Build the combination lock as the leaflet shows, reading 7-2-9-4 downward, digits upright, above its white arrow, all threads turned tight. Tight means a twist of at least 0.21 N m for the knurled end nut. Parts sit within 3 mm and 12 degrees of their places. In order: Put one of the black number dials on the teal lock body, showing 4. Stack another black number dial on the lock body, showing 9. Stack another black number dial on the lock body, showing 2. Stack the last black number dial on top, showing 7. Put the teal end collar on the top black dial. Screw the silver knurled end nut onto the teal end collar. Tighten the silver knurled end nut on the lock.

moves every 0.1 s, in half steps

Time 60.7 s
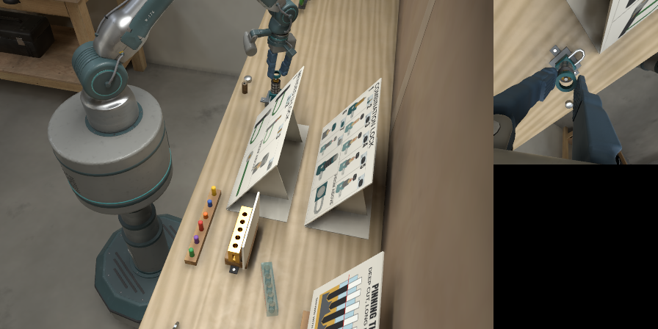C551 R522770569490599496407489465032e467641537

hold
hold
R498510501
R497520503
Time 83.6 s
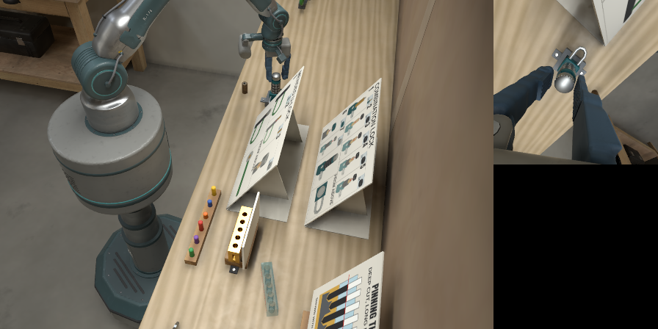C551 R521774570500600501402500478038e465639537

R506498485498390500500
R507498487498390500500
R511498490500390500500
R512498491500394500500
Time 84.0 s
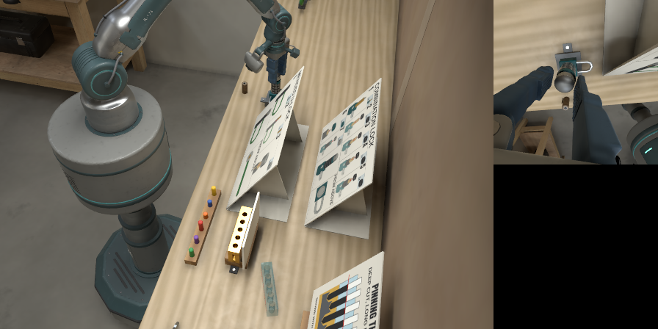C551 R523774567499600500449500414038e466639536

R512498494500408498500
R507496497500430498500
R502496499498460500500
hold
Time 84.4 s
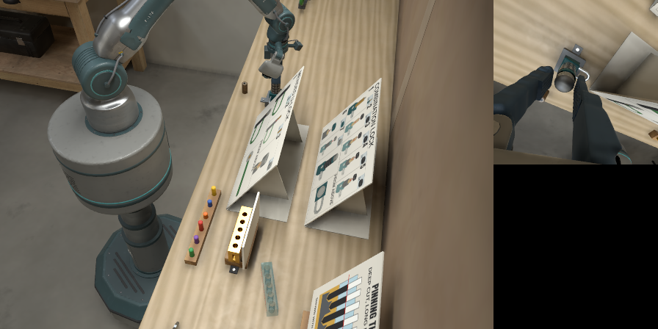C551 R525774566499600500499500400038e467640536

hold
R498498500
hold
R497496503502500499500
R499494506503502497479
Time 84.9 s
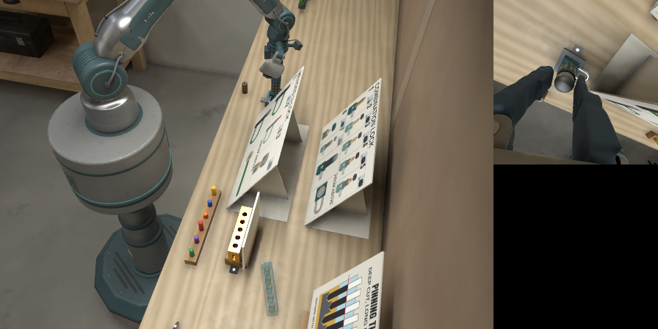C551 R525774566500600500499500400038e467640536

hold
hold
hold
R498498500500504500500
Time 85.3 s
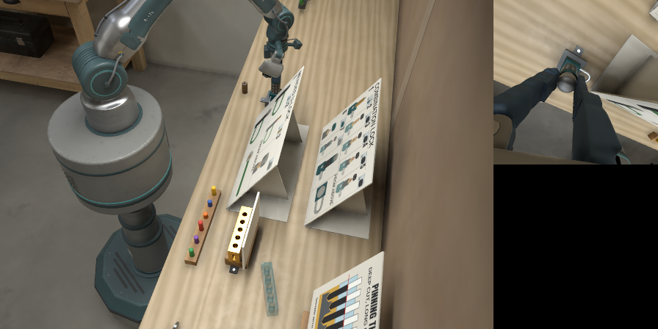C551 R525774567501600500498500400029e467640536

R494498501500526500500
R491498502500554500500
R487498503502582500500
R487498505502600500500
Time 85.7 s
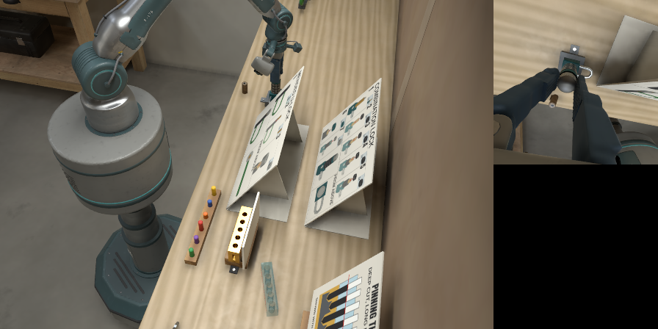C551 R524774567501600500463500407029e466639536

R486498507502608500500
R488498509500608500500
R491498512500610500500
R493498513500610500500
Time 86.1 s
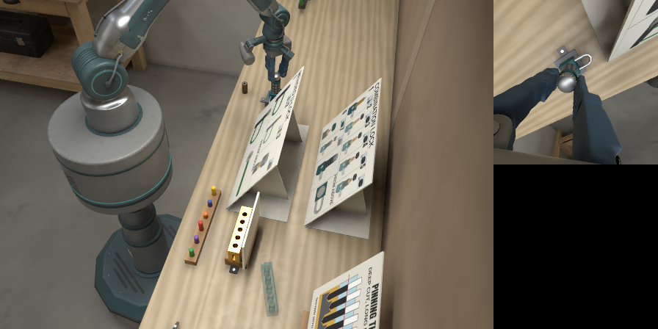C551 R522774569501600499408500462029e465639538

R495498511502610500500
R497498512502610500500
R499498512500610500500
R502498511500608500500
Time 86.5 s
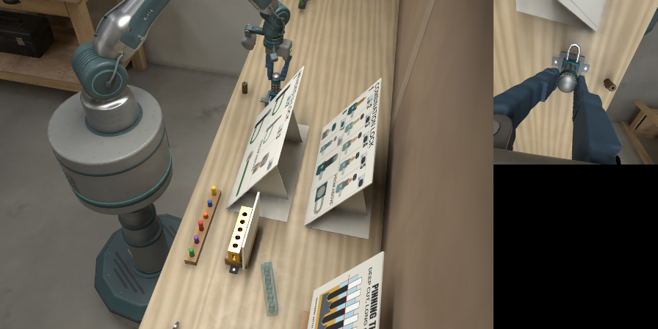C551 R522774572500600499409500541029e465640539

R504498509500608498500
R506498508500610500500
R509498506500610500500
R512498503500610500500
